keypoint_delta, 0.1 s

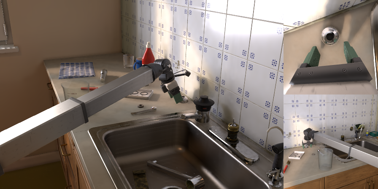R 171 576 1436, 40 91 8, 25 -2 -97, 70. Camera 603, 0 36 93, 100 0 0

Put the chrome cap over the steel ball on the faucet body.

R509507507536486495518486492
